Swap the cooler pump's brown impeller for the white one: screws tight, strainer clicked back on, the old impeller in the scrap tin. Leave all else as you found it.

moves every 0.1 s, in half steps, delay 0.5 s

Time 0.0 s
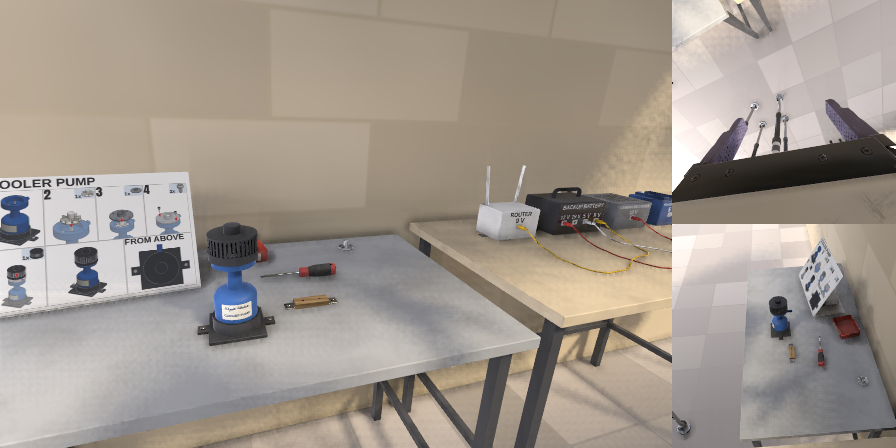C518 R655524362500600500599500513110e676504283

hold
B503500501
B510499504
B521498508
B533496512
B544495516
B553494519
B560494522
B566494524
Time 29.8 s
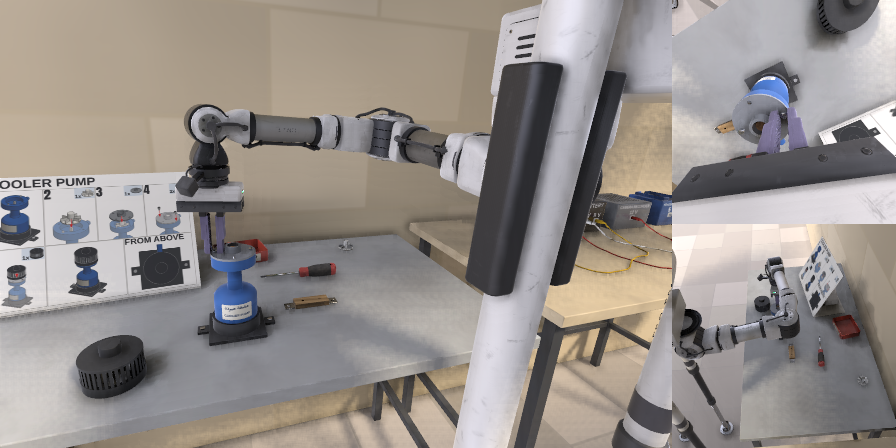C518 R445568414500600500400500499011e528515448

hold
hold
R500500500500492500500
R500500500500452500500
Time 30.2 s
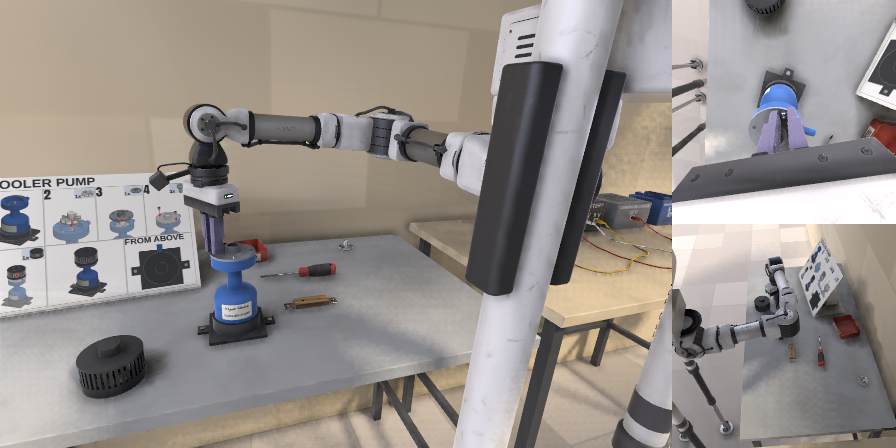C518 R445568414500600500426500567011e528514448

R500500500500408500500
R500500500501382502500
R500500500501378502500
R500500500500376500500e497510499
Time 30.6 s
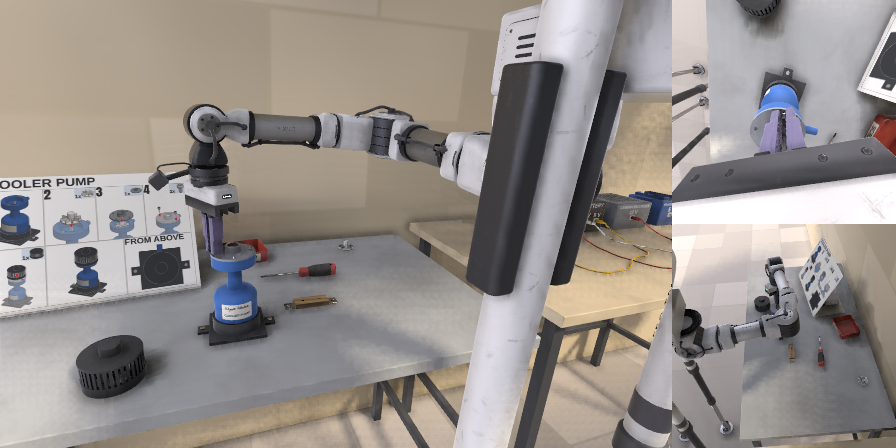C518 R445568414500600500427500569008e528514448

R500500500500376500500
R500500500500376500500
R500500500501376502500
R500500500500376500500
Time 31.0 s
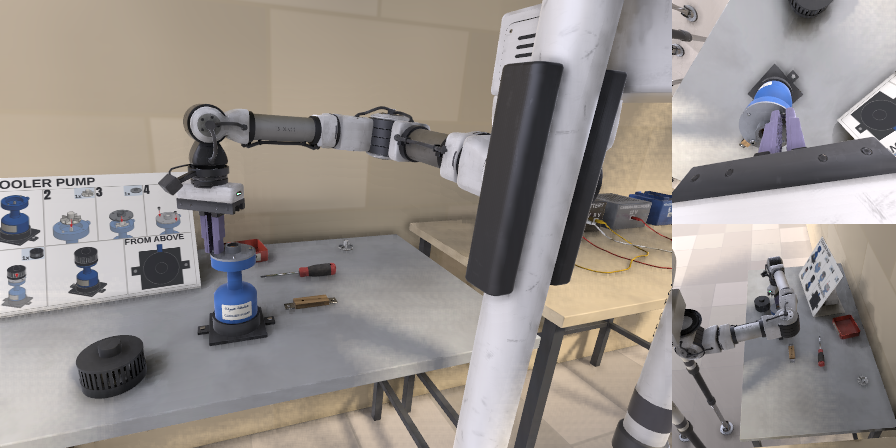C518 R445568414500600500401500513008e528514448

R500500500500376500500
R500500500500376500500
R500500500498376501500
R500500500498378501500
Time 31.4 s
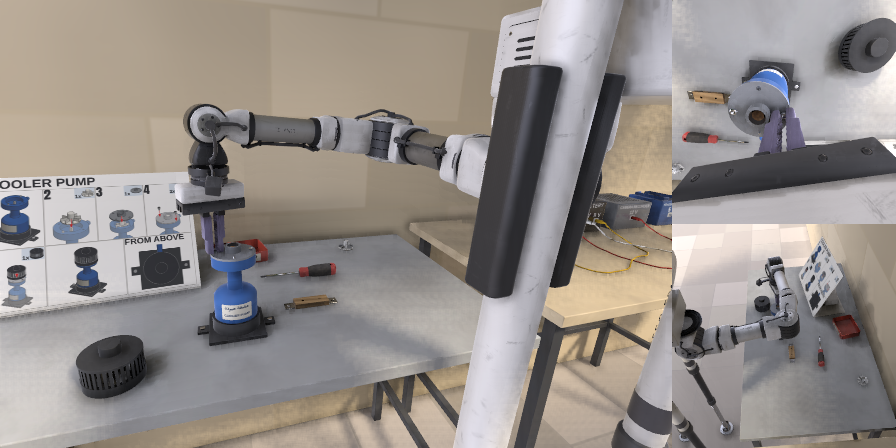C518 R445568414500600500425500434008e527516448

R500500500500378500500
R500500500501376502500
R500500500500376500500e497510499
R500500500500376500500
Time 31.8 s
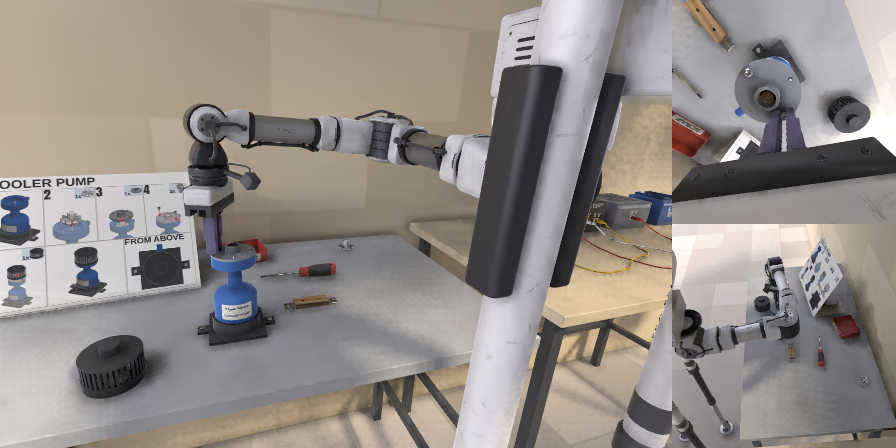C518 R445568414500600500502500400008e527516448

R500500500500376500500
R500500500500376500500
R500500500500376500500
R500500500500376500500
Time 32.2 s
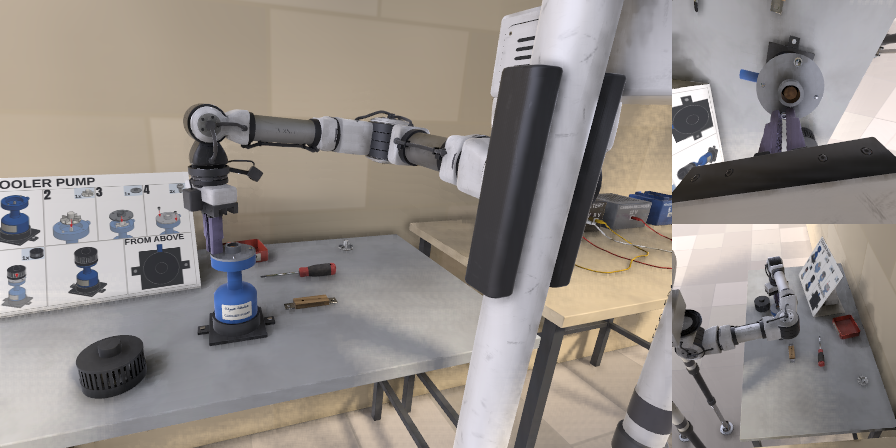C518 R445568414500600500577500436008e527516448

R500500500500376500500
R500500500500376500500
R500500500500376500500
R500500500500378500500
